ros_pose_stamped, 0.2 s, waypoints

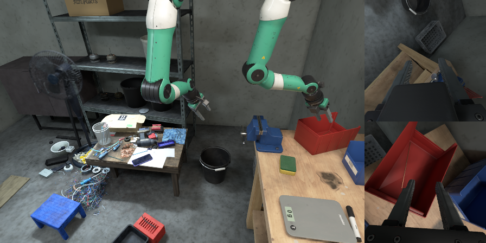R -7 -496 656, 5 -59 -81, -83 -47 29, 40. L 161 39 652, 31 -44 -84, 55 -63 54, 50. Base. Camera -795 239 1262, 83 -7 -56, -12 -99 -5
right_pose: {position: {x: -0.0069, y: -0.4961, z: 0.6563}, orientation: {x: 0.842, y: -0.441, z: 0.166, w: 0.262}}
right_gripper: {position: 0.0395}
left_pose: {position: {x: 0.1613, y: 0.0388, z: 0.6524}, orientation: {x: 0.901, y: 0.329, z: 0.074, w: 0.274}}
left_gripper: {position: 0.0503}
base: {forward: 0.0000, left: 0.0000, turn_left: 0.000}

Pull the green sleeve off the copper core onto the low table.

right_pose: {position: {x: -0.0142, y: -0.4954, z: 0.6796}, orientation: {x: 0.835, y: -0.418, z: 0.170, w: 0.314}}
left_pose: {position: {x: 0.1613, y: 0.0387, z: 0.6525}, orientation: {x: 0.901, y: 0.329, z: 0.074, w: 0.274}}
base: {forward: -0.0002, left: 0.0000, turn_left: 0.000}
